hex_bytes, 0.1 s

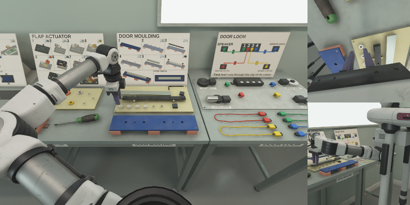R -170 446 482, 0 100 -1, 0 1 100, 28. Base. Head 0 44. Camera 508, 0 69 72, 100 0 0

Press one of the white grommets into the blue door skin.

7FA81385A800800800BFA800800800800800
